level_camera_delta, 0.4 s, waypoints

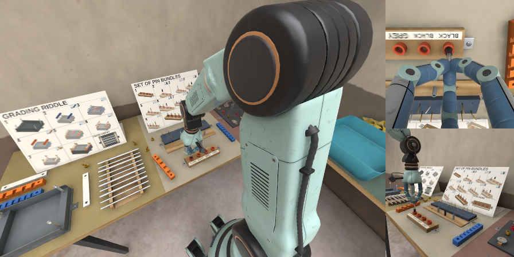R -8 547 395, -3 100 1, -100 -3 3, 0, tips 0 -8 146, 6 4 147, -6 3 146. Base. Camera 638, 0 71 71, 100 0 0

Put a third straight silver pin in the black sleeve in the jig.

R500514499t500505497i493497496m506497497
